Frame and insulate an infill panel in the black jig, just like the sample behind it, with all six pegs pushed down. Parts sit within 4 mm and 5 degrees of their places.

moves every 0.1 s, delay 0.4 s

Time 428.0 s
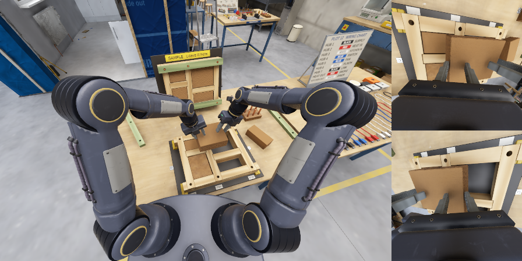C553 R535648357468594492591533525039e572552297 L507648350531595508591468525038e453545296 E500553

R493517497 L508514501
R491513496 L506510500
R492507496 L507504500
hold
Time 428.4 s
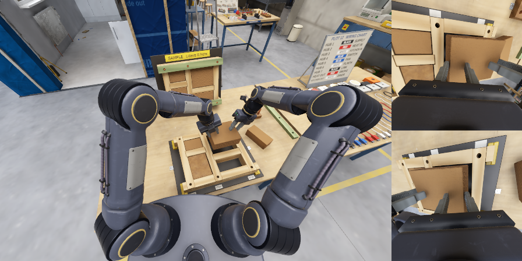C553 R549653360467594492591534524039e575556299 L520654353531595508591468525038e461551300 E500553

hold
L506497501501501497500
hold
hold
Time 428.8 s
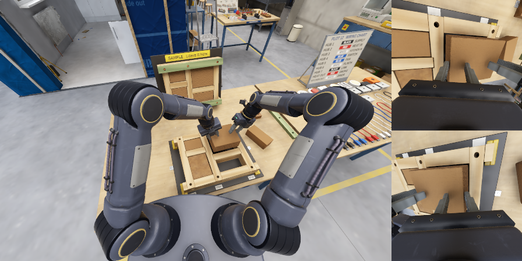C553 R549658360468594492591533524039e576557301 L521658353531595508591467524038e463552302 E500553

hold
R490503497 L505501500
R490508497 L505505500
R490509497 L505507500
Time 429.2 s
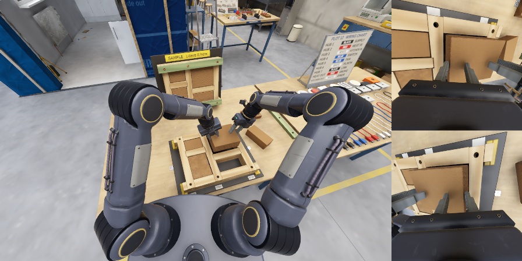C553 R549658360468594492591533524039e576557301 L521658353532595508591467524038e462553302 E500553

R491506497 L506504501
R491506496 L506504500
R491508496 L506505500
R491512496 L506510500
R492515497 L507514501
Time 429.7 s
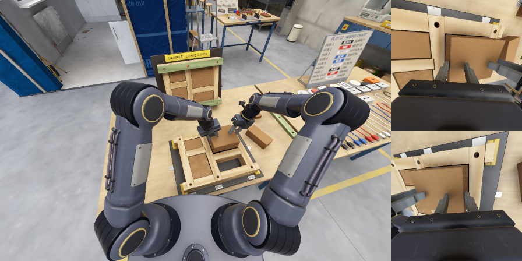C553 R549661360468594492591533524039e576559302 L520661353532595508591467524038e463554304 E500553

R492518497 L507516501
R491518497 L506516501
R491515496 L506513500
R491510496 L506508500
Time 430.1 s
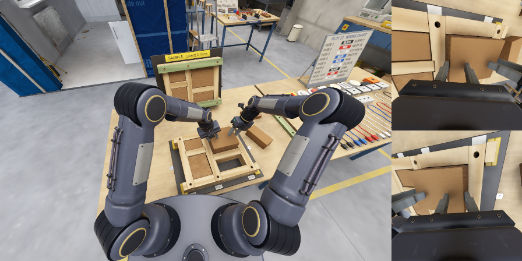C553 R549665360468594492591533524039e576561304 L520666353532595508591467524038e464556306 E500553

R491505496 L506503501
L506499501
hold
hold
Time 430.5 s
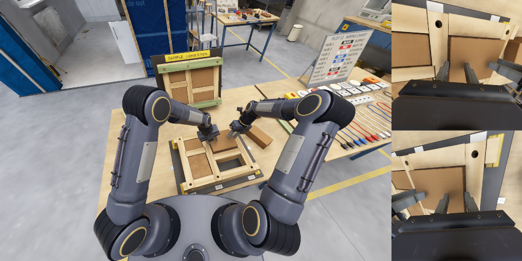C553 R549673360468594492591533524039e577565307 L521673353532595508591467524038e465560309 E500553

R495499498 L503496500
R498499499 L500496499
R501498499 L497496499
R504496500 L494496498
R507491501 L491491497
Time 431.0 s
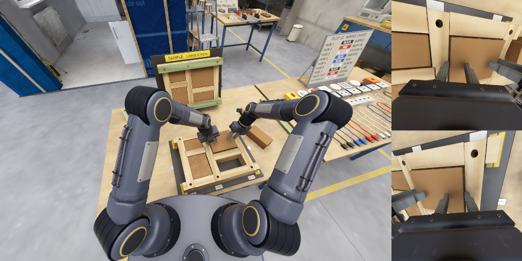C553 R549674360468594492591533524039e577565307 L520674353532595508591467524038e465560309 E500553

R509485502 L489485496
R511479502 L487479496
R514478502500500500540 L484479496500500500521
R516485503501499499540 L482485500500499501500
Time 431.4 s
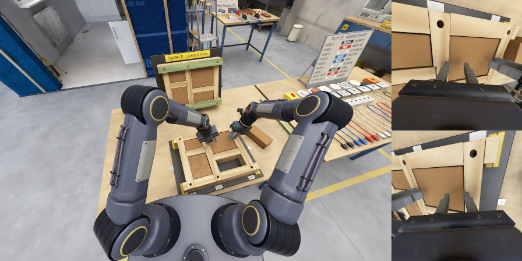C553 R550673361466594491590535524036e578565307 L519672352534594509591465524036e462558309 E500553

R519494504501496497540 L479495504500498502500
R531499507502493493540 L468500511501497503500
R545500509503490490540 L454500516502497504500
R557500512505487487535 L442499520502496505500
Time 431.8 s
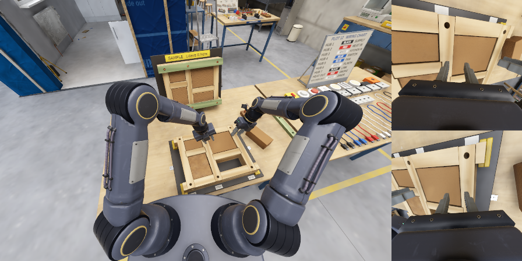C553 R556665362466594492590535524036e580563304 L513664351534594509591465523036e456553305 E500553

R563500513506485486500 L437500522502495505500
R563503514507485486500 L434501523501494506500
R560507514507486487500 L432501523501494506500
R542514510505490491500 L435500523502495506500
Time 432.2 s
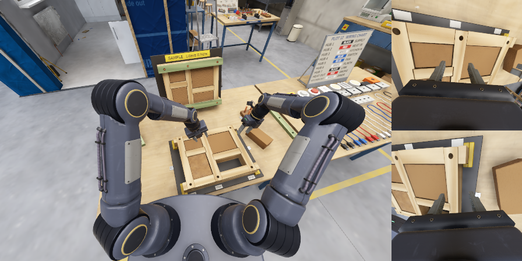C553 R571665365477597492590524536073e581565305 L498664357529595512591469527057e449552304 E500553

R525518505504495495500 L435500523502495506500
R510518502502498497500 L435500523501495506500
R503514500 L434500522501495506500
R498507500 L434500523501495507500
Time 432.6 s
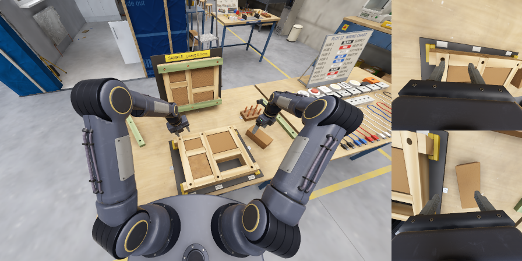C553 R597667371497600497583504555087e585570306 L471665367520597516591476534057e439553305 E500553

L433500523501494507500
R499499499 L434500523501494506500
L434500522502495506500
L434500523501495507500
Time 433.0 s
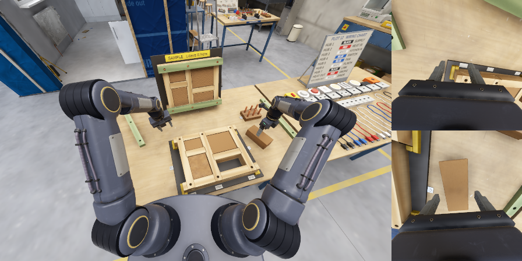C553 R602674372500600499582500558087e586573308 L444665377510598519590483540057e432556308 E500553

L434499523501494507500
L436502522501494506500
L437505521501495506500
L447512517501496505500
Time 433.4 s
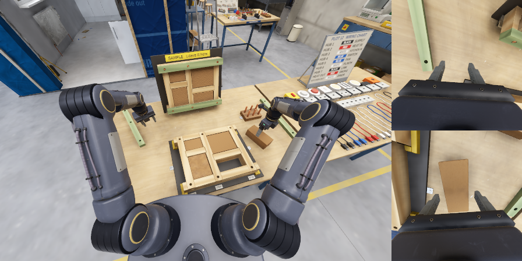C553 R602674372500600500582500558087e586573308 L416665388500598521588490547057e424563313 E500553

L462516513501497504500
L479518507
L493515502
L500508499
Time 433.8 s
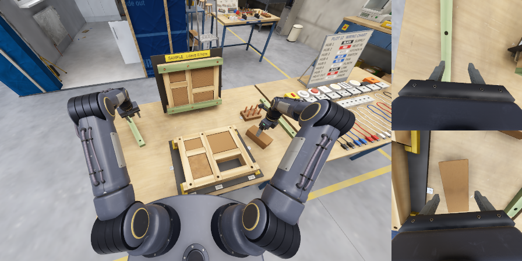C553 R602674372500600500582500558087e586573308 L389667398490597521585498553057e417576319 E500553

hold
hold
hold
hold
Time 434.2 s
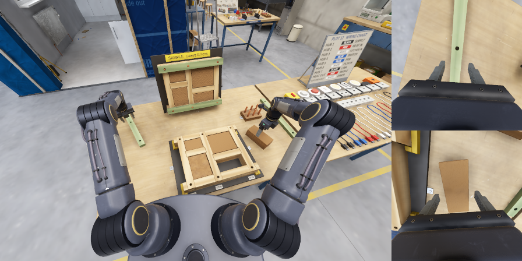C553 R602674372500600500582500558087e586573308 L382674400487597521584500555057e415583322 E500553

hold
R499499499
hold
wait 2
R499504499
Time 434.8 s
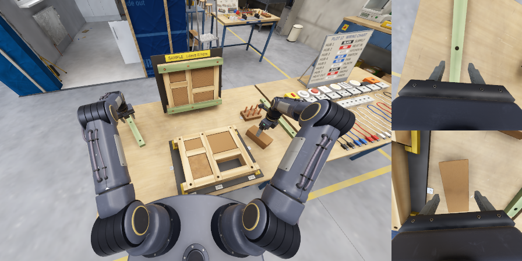C553 R601674372500600500582500558087e586573308 L382674400487597521584500555057e415583322 E500553

R499508498
R500513498501499500500
R500515499
R499514499
R500510499500500500472
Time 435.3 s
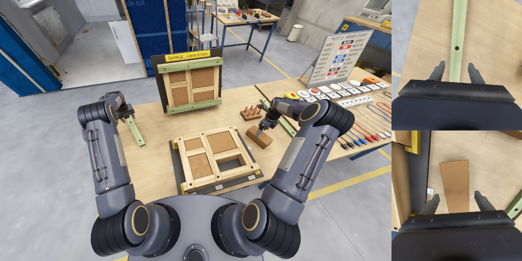C553 R601676372500600500582500558087e586574308 L382674400487597521584499555057e415583322 E500553

R501505498
hold
hold
hold
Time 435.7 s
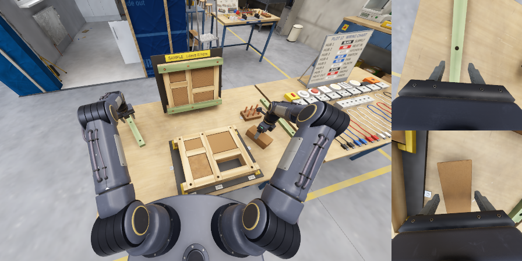C553 R601682372500600500581500559087e587576310 L382674400487597521584499555057e415583322 E500553

hold
hold
hold
R499498499500500500490
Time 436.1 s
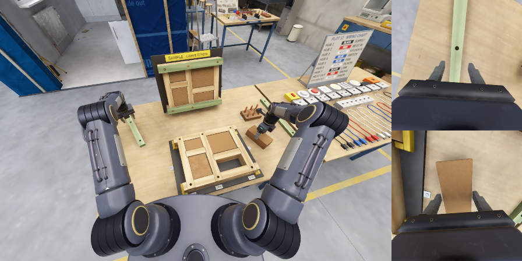C553 R601682372500600500581500559070e587577310 L382674400487597521584499555057e415583322 E500553

R499491499
R498481498500499500500
R493466493500496500500
R485454486500491500500
R471455474500483500500
R459463463500475500500
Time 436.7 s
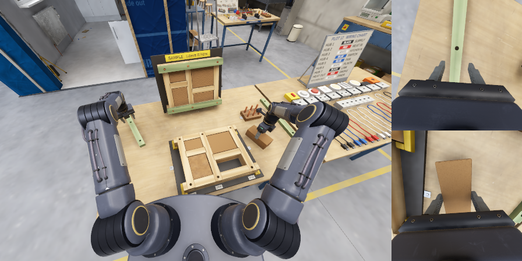C553 R601680372500600500581500559069e587575308 L382674400487597521584500555057e415583322 E500553

R450473456500470500500
R449480454499469501500
R447484452499468501500
R447485452499468500500
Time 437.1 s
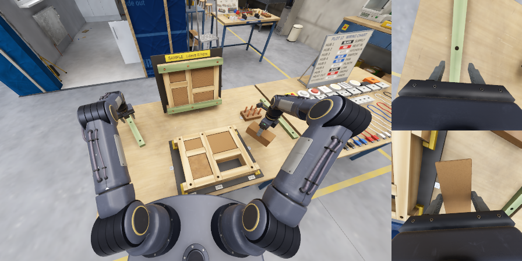C553 R592664364500600501569500572069e583558297 L382674400487597521584500555057e415583322 E500553

R448485453500468500500
R448486453500468500500
R451492455499470500500
R457500461499474500500
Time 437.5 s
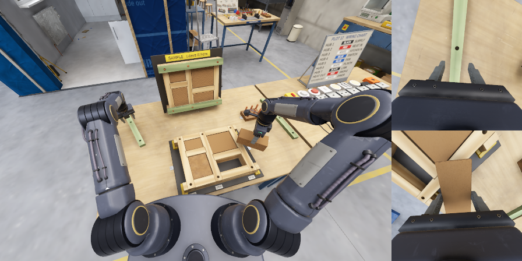C553 R571656345500600500530500595069e579546283 L382674401487597521584499555057e415583322 E500553

R471511474499482501500
R487518487499491501500
R496520496
R499516499
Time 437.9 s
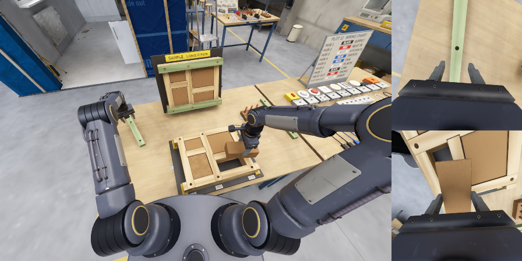C553 R550651327501600500486500599069e575541273 L382674401487597521584499555057e415583322 E500553

R500508499
R501502498
hold
hold
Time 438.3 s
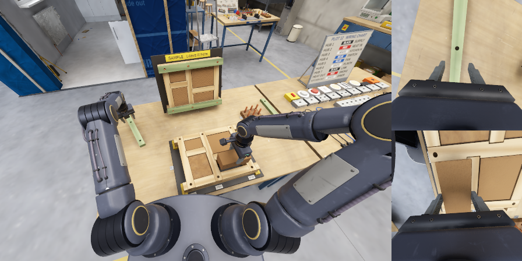C553 R544659322500600499474501597069e574543279 L382674401487597521584499555057e415583322 E500553

R500499500
hold
hold
hold
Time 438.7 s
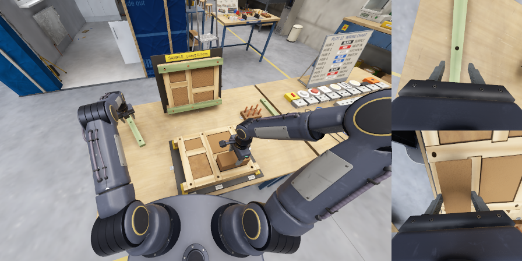C553 R544660322500600499474501597069e574543279 L382674401487597521584499555057e415583322 E500553

R501504499501500500500
R502508500
R502509500
R501507500
R500506499
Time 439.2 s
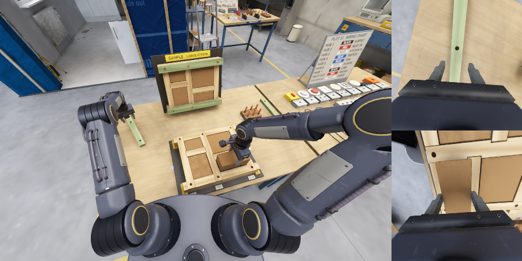C553 R544661322500600500474500597069e574543280 L382674401487597521584499555057e415583322 E500553

R500507499
R500511499
R500516499
R501520499
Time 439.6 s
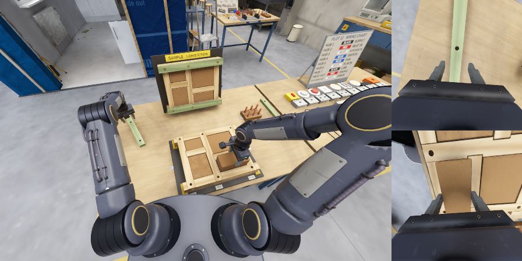C553 R544664322500600500474500597069e574544283 L382674401487597521584499555057e415583322 E500553

R501520499
R500516499
R500510499
hold
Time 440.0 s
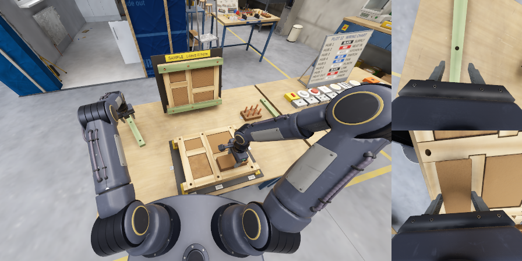C553 R544671323500600500474500597069e573547289 L382674401487597521584499555057e415583322 E500553

hold
hold
L500505500
L499513502
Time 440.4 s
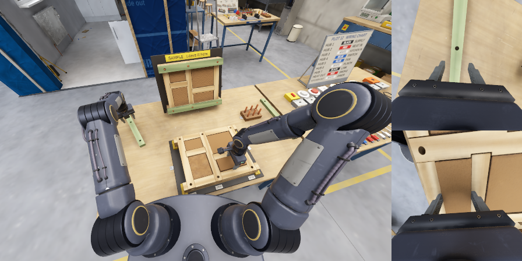C553 R544676323500600500474500597069e572550293 L382674401487597521584499555057e415583322 E500553

R500500499 L497523504
L495529505
L495532505
L496529505500499501500
L497520503
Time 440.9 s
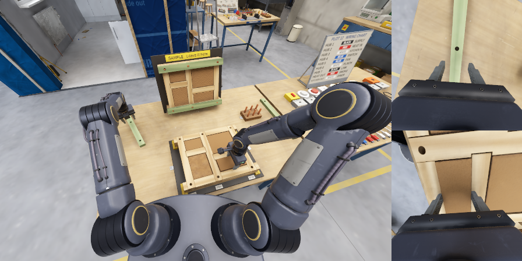C553 R544676323500600500474500597069e572550293 L382678401487597521584499555057e415588324 E500553

R500499499500500500510 L499512501500500500469
L499505500
hold
hold
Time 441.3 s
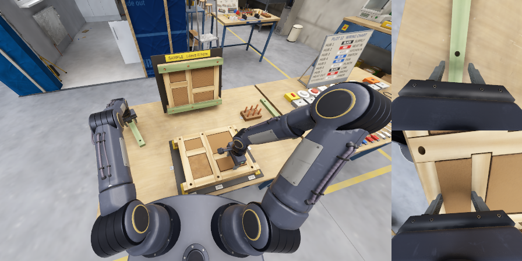C553 R544676322500600500474500597069e572550293 L380691404486597520583500556057e414600326 E500553

hold
hold
R501499499 L501498499501500500490
R502493499500502500500 L501493499
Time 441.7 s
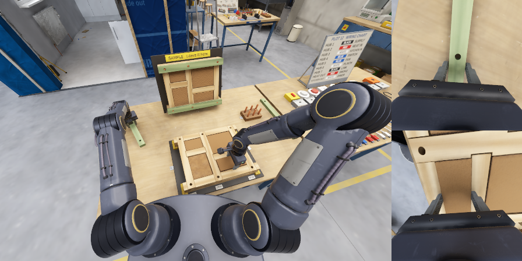C553 R544676323500600500474500597079e572550293 L379693404487597520583500555037e413602327 E500553

R505486499500506500500 L501486499
R511481501500516500500 L500475499500500501500
R518479502500525500500 L500466499
R522479503500531500500 L501460500
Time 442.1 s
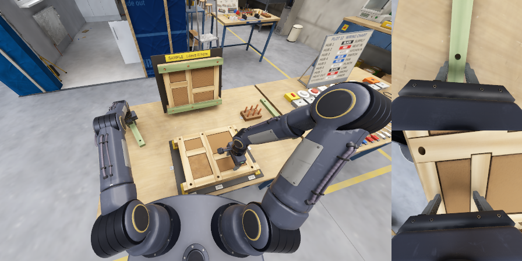C553 R544676322500600500475500597079e572549292 L379693404487597520583500555037e413601326 E500553

R524481503500534500500 L501461499
R524484503500535500500 L500471498
R524485503500535500500 L501481499
R523486503500535500500 L501491499
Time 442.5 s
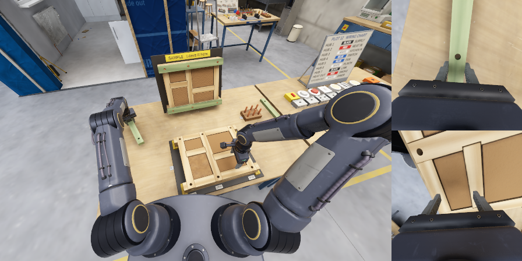C553 R550668323500600500501500600079e575545283 L379682404486597521583500555037e414593325 E500553

R524487503500535500500 L500495499
R524487503500535500500
R523487503500535500500
R523487504500535500500
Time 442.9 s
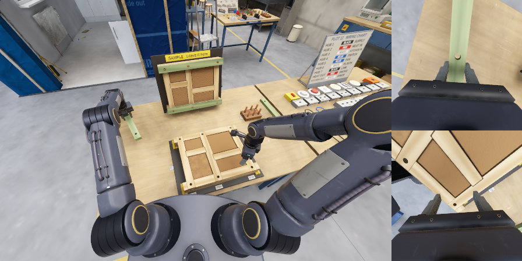C553 R560661325500600500550500587079e575542276 L379672404486597521583500555037e415588323 E500553

R523487503500534500500
R523488503500532499500 L501499499
R521489502500530499500
R515492501500522500500
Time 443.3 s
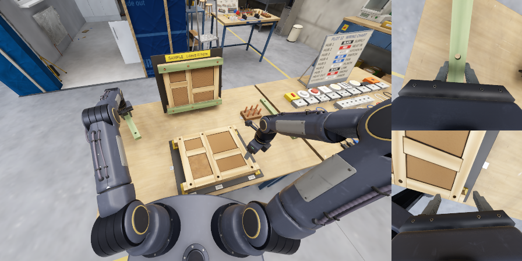C553 R568656326500600500582500557079e575541272 L379672404486597521583500555037e414588323 E500553

R509494501500514500500
R505497500500507500500
hold
hold
